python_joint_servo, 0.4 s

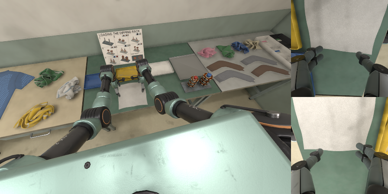R joints 38 -14 50 -8 -89 9, 600 -95 80, 0 5 -100, 100 0 0, 83, tips 0 -51 146, 12 49 147, -12 50 147. L joints 38 -13 51 -8 -89 8, 601 101 80, 0 -5 -100, -100 0 0, 84, tips 0 51 145, 12 -49 147, -12 -50 147. Torso joints 825. Base. Camera 119 -15 769, 47 -11 -88, -23 -97 0
right.servo_j([0.668, -0.244, 0.879, -0.142, -1.552, 0.158])
right.gripper.move(0.083)
right.move_thumb(0.000, -0.051, 0.146)
right.move_index(0.012, 0.049, 0.147)
right.move_middle(-0.012, 0.050, 0.147)
left.servo_j([0.667, -0.231, 0.884, -0.132, -1.554, 0.144])
left.gripper.move(0.084)
left.move_thumb(0.000, 0.051, 0.145)
left.move_index(0.012, -0.049, 0.147)
left.move_middle(-0.012, -0.050, 0.147)
torso.move(0.825)
base.move(0.000, 0.000, 0.000)

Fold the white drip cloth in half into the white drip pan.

right.servo_j([0.644, -0.243, 0.881, -0.145, -1.531, 0.164])
right.gripper.move(0.084)
right.move_thumb(0.000, -0.050, 0.146)
right.move_index(0.012, 0.050, 0.147)
right.move_middle(-0.012, 0.049, 0.147)
left.servo_j([0.656, -0.236, 0.860, -0.137, -1.521, 0.141])
left.move_index(0.012, -0.050, 0.147)
